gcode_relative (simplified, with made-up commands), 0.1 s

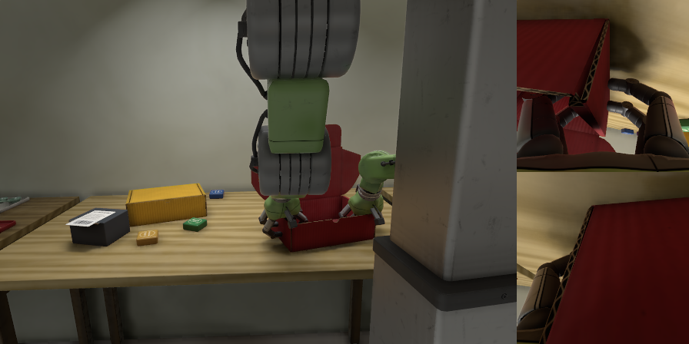R 483 -125 11, 51 -10 -86, -1 99 -12, 6, tips 18 -9 130, 18 13 127, -18 14 129, -18 -8 130. L 454 124 31, 48 -11 -87, -4 99 -15, 18, tips 18 13 130, 18 -21 130, -18 -17 130, -18 13 130. Base. Camera -373 316 402, 96 -15 -23, -16 -99 -3

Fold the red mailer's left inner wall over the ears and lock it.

T1 G91 G1 X0.0 Y0.0 Z0.0 A0.0 B0.0 C0.0 S0.0
T2 G91 G1 X0.0 Y0.0 Z0.0 A-0.6 B0.0 C-0.5 S0.0
T2 M100 (thumb) -0.3 -4.9 -4.8
T2 M100 (index) 0.0 6.7 -6.9
T2 M100 (middle) 0.0 7.2 -7.6
T2 M100 (ring) 0.0 -6.1 -8.2
